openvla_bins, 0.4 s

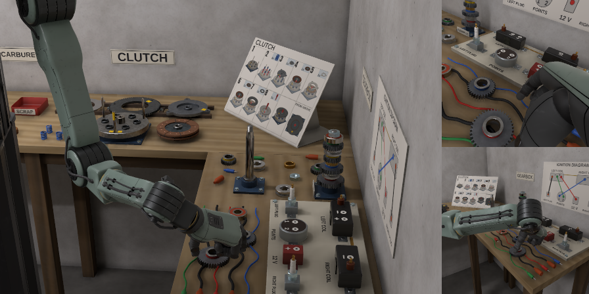R -4 241 1497, -3 66 75, 99 -7 10, 63, tips 20 0 148, 20 112 150, 8 52 90, -13 49 80. Base. Camera 1786, -1 -91 -42

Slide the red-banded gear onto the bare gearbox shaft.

126 128 132 128 128 128 138 128 128 128 128 128 128 128 128 128 128 128 128 128 128 128
